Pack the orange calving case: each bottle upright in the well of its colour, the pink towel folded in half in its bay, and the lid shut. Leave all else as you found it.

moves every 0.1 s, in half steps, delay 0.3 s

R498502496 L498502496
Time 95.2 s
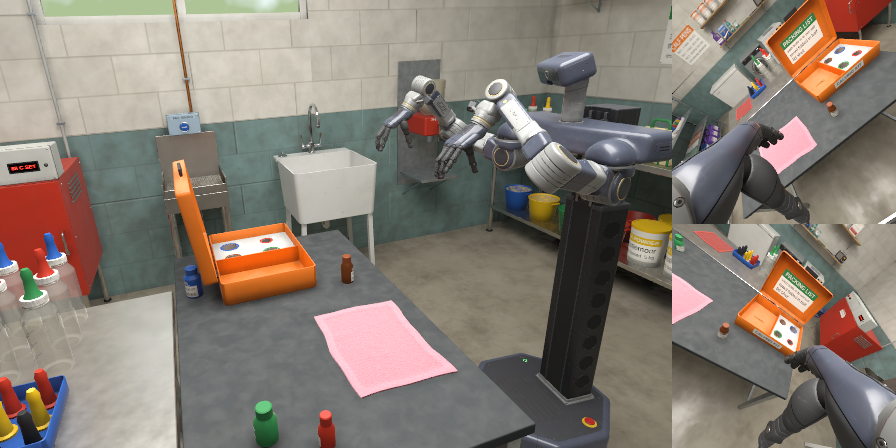C521 R552586660500600500403500475096t515488623i521606624m504606625r487607622l472604602e617583708 L584586563500600500597500525096t515512623i521394624m504394625r487393622l472396602e621571498

hold
Ri501500500r500489501l500498501
Ri502500500m501500500r500458494l502476507 L498504496
Rm502500500r502437467l506446496
R497502497m502500500r503451448l507440468
Ri501500500l505464455
Rl501491466
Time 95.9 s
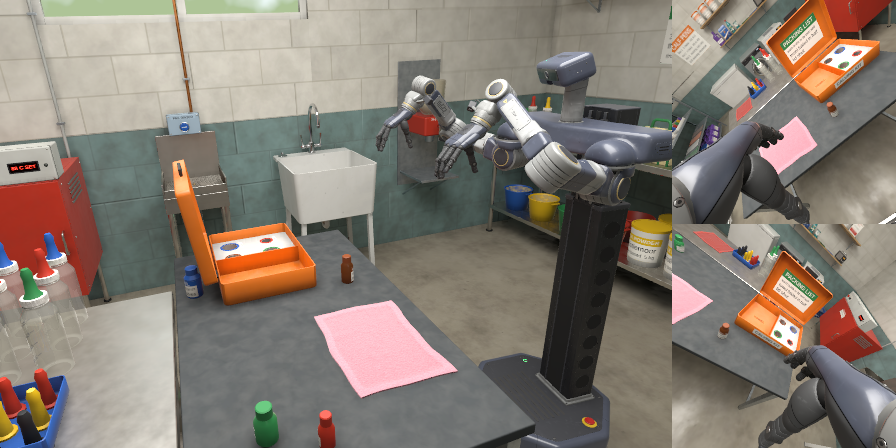C521 R552586660500600499403500475096t515488623i523605624m505606625r487574619l473587608e617583708 L584586563500600500597500525096t515512623i521394624m504394625r487393622l472396602e621571498

Rl500501485
Rt500501500i500499500m500499500r500501495l500501494
R499508492t500509501i500488501m500491500 L500506487
R504514483t500511501i500485501m500488500 L505508473
R512526468501498498500t500514501i500487500m500488500 L512514449501496498500e519500474
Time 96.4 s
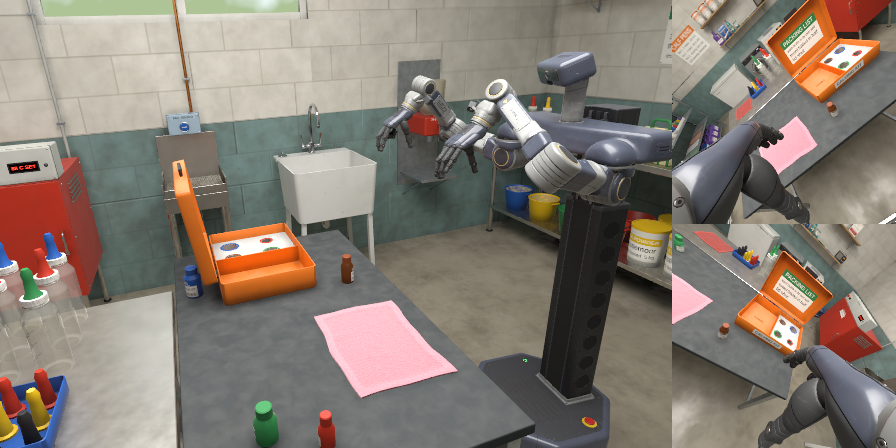C521 R552586660500600499403500475096t515488623i524605624m506606625r490539570l479539561e617583708 L584586563500600500597500525096t515512623i521394624m504394625r487393622l472396602e621571498

R520538452501496498500t500512500i500489500m500488500 L519520425501494498500e535508456
R524546441501494498500t500512500i500488500m500488500 L525522409501494498500e547518445
R526552435501494498500t500512500i500495500m500488500 L527524400500494497500e555524442
R526552435498496499500t500505500i500495500m500495500 L529524398500494497500e561528444
R528552437498496499500t500503500m500495500 L529526398498494499500e569530446
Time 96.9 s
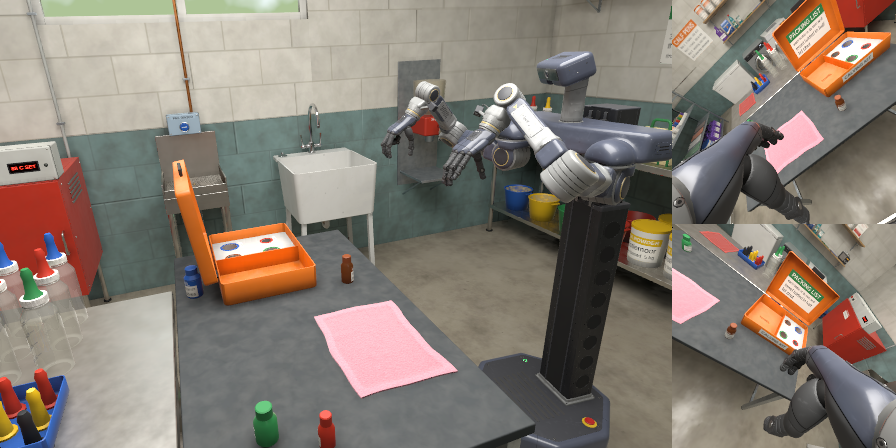C521 R555592652500600500404500473066t515506624i524585625m506589625r490540566l479539560e616586708 L588589551500600500596500528096t515512623i521394624m504394625r487393622l472396602e627574490

R528554437501494498500t500502500i500498500m500498500 L529526398498494499500e583518452
R528552437501494498500t501513498i500494499m500493498r500501498l500500498 L529524398500494497500e607504452
R528552437500496497500t500504500i500497500m500497500r500500499l501500500 L530524397501494498500e627490461
R529552435500496497500t500498500i500501500m500501500r500500501l500500501 L530524397500494500500e634484475
R526552435500494500500r500500501l500500501 L529524398498494499500e633480489
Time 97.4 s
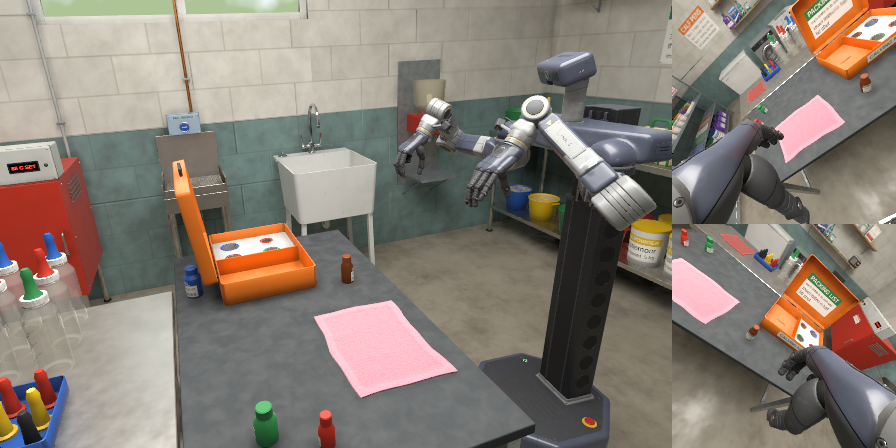C521 R564606635501600501405501469048t515515624i524578625m506579625r490540566l479539559e613591706 L597595524501600500594499533096t515512623i521394624m504394625r487393622l472396602e648585472

R526552435500494500500 L529524398500494497500e615496498
R526552438500496497500 L528524403501494498500e584520503
R524548441500496497500 L525522406500494500500e561532505
R519540453500496500500 L521520423e547528506
R513528466500496500500 L514514446500498500500e535514506
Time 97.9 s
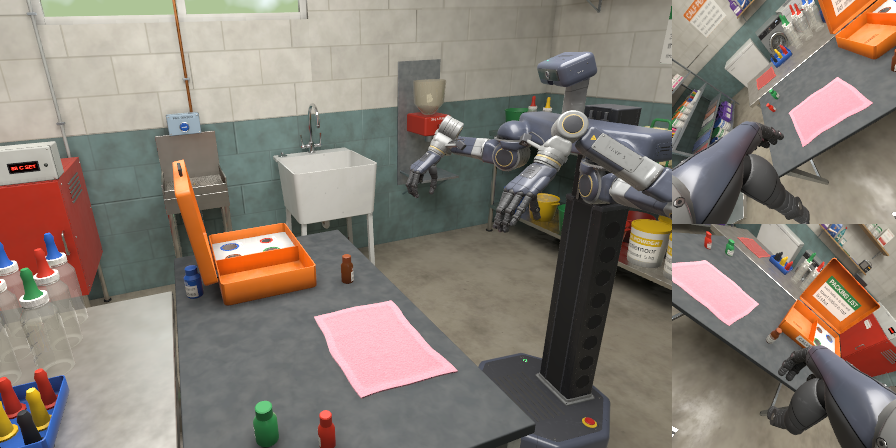C521 R572620619502600501407502464047t515516624i524578625m506578625r490540566l479539560e605593700 L606601496502600501592497539096t515512623i521394624m504394625r487393622l472396602e684586466

R507516480 L507508470e517504504
hold
hold
L497504497
hold
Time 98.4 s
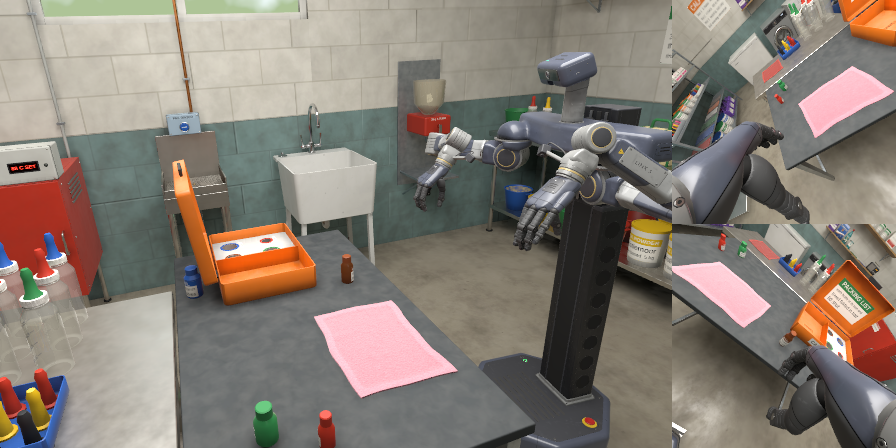C521 R576628610503600501408503462047t515516624i524578625m506578625r490540566l479539560e598594694 L611604481502600501591497541096t515512623i521394624m504394625r487393622l472396602e695594467

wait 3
R498504496
R497506495 L497504495
L495506493
R497504495
hold
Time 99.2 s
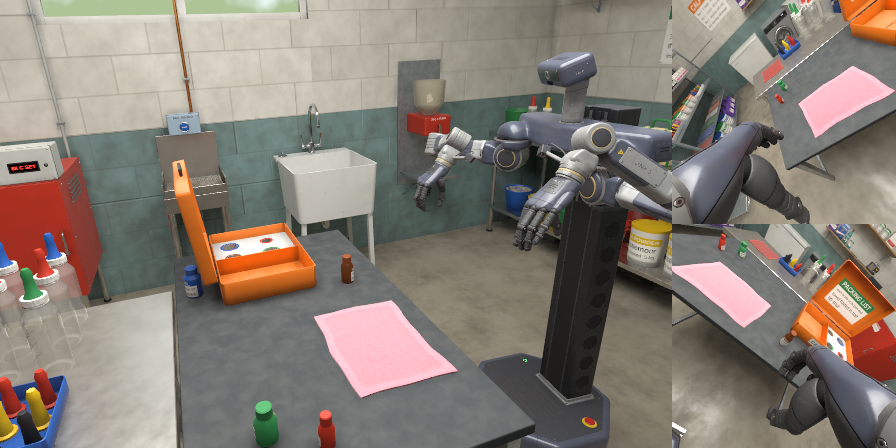C521 R576628610503600501408503462047t515516624i524578625m506578625r490540566l479539560e598594694 L610604482502600501591498541096t515512623i521394624m504394625r487393622l472396602e695594467

hold
hold
B503500500
B510500502
B519501503
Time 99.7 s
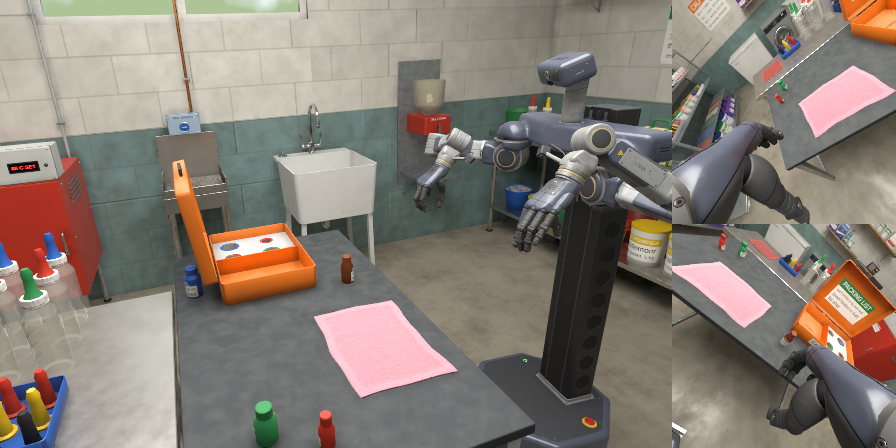C521 R576628609503600501408503462047t515516624i524578625m506578625r490540566l479539560e597594693 L610605481502600501591498541096t515512623i521394624m504394625r487393622l472396602e695594467

B527501504
B535501505
B542501506
B547502507
B552502507
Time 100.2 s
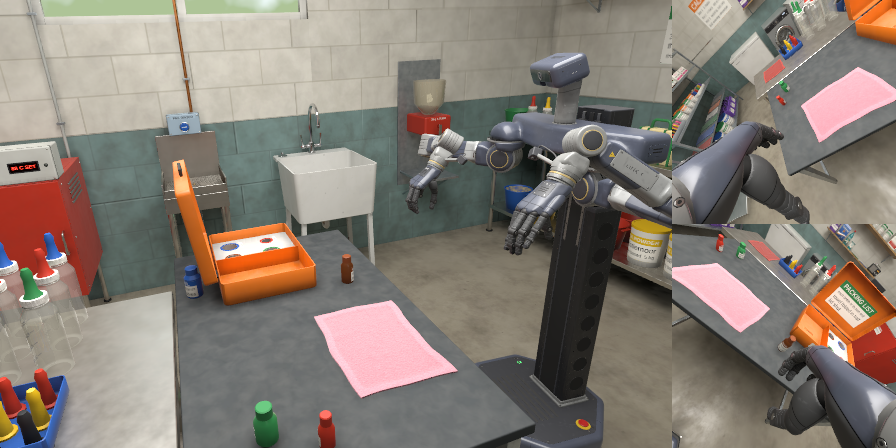C521 R567628605503600501408503461047t515516624i524578625m506578625r490540566l479539560e589595691 L602605478502600501591498542096t515512623i521394624m504394625r487393622l472396602e689594465

B557502507
L511502496500498500500 B561503509
B561503510
B560503509
B557502508
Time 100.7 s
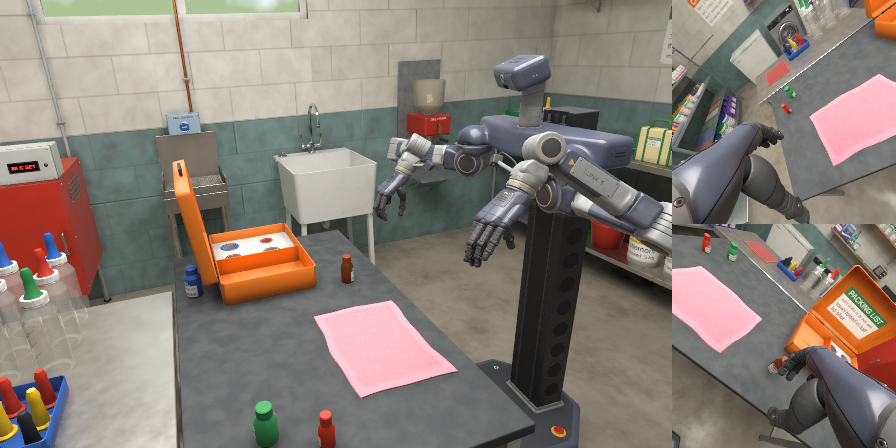C521 R537629592504600502409504458047t515516624i524578625m506578625r490540566l479539560e562594681 L575606465503600502590496544096t515512623i521394624m504394625r487393622l472396602e668595458

L506500502 B555501507
B553501507
B549502507
B543503506
B537503505
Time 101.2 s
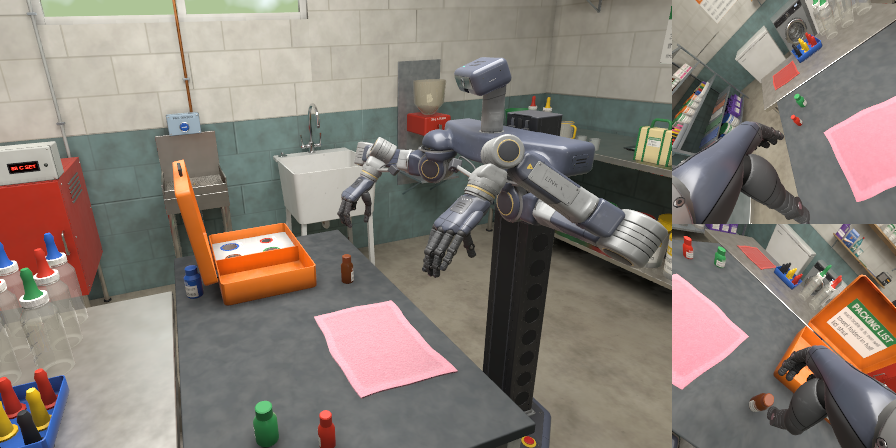C521 R508628581503600501411503455047t515516624i524578625m506578625r490540566l479539560e530594669 L552604455503600500588498548096t515512623i521394624m504394625r487393622l472396602e644594449

B530502504
B522501504
B514500502
B506499501
hold
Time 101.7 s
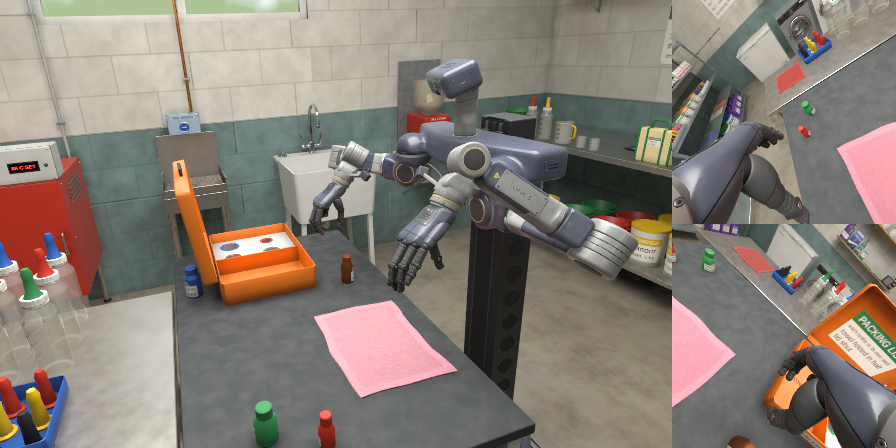C521 R488629569503600501412503453047t515516624i524578625m506578625r490540566l479539560e506594658 L534605445503600501587497550096t515512623i521394624m504394625r487393622l472396602e625594441

hold
hold
hold
hold
hold
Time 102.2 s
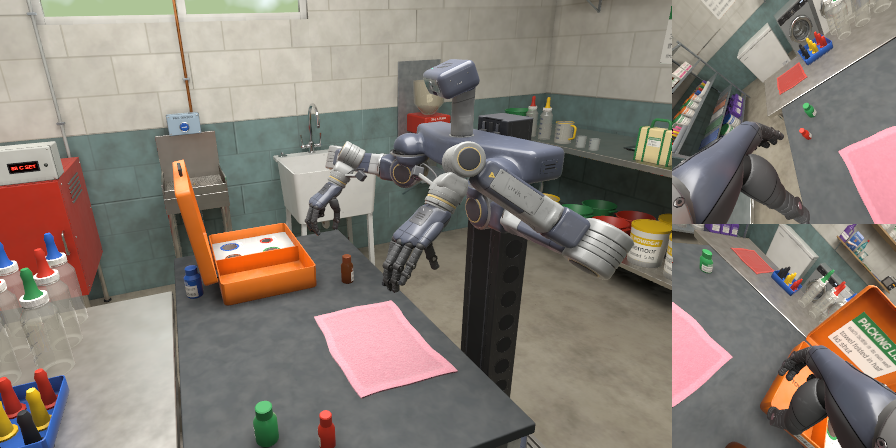C521 R487628569503600501412503453047t515516624i524578625m506578625r490540566l479539560e502594657 L533604445503600501586497550096t515512623i521394624m504394625r487393622l472396602e622594440

hold
R506504502500496500500
R510510506500490500500
R515518513500480500500
R519524518499474502500
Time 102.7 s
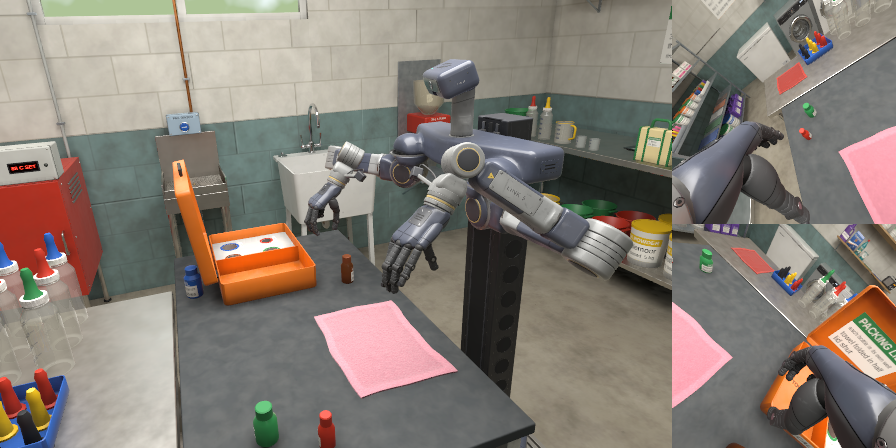C521 R486629569503600501412503453047t515516624i524578625m506578625r490540566l479539560e501594657 L532605444503600501586497550096t515512623i521394624m504394625r487393622l472396602e621594440

R522530521499470502500
R523532522500466500500
R523530522500466500500
R523530522499466502500e558544534
R523532525499466502500
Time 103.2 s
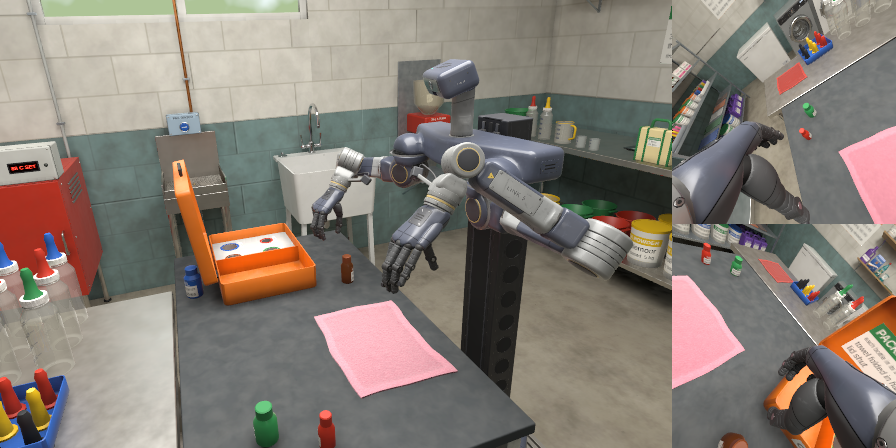C521 R490635573502600501425502434047t515516624i524578625m506578625r490540566l479539560e510603665 L532605444503600501586497550096t515512623i521394624m504394625r487393622l472396602e621594440

R523532525499466502500
R522530524500464500500
R522530524500464500500
R522532524499466502500
R522532524499468502500
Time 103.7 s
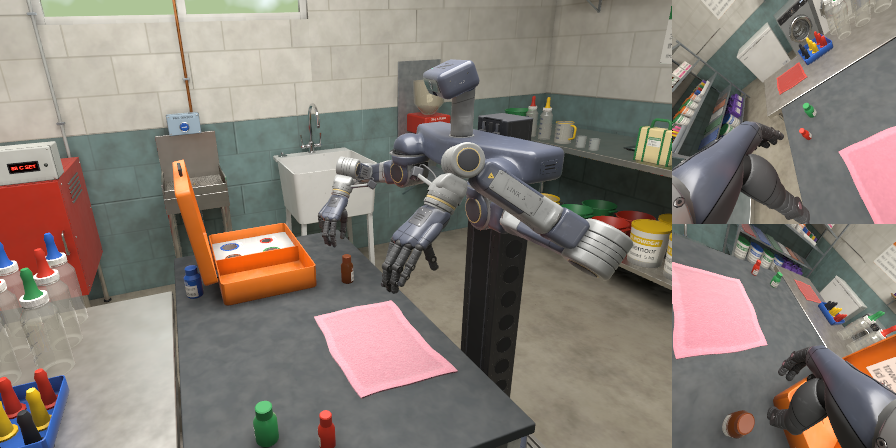C521 R495643580501600501450501413047t515516624i524578625m506578625r490540566l479539560e527615674 L532605444503600501586497550096t515512623i521394624m504394625r487393622l472396602e621594440

R520532522502472501500
R519532518502476501500e523514501
R515528513500484500500e519510503
R511520509500492500500
R506510505
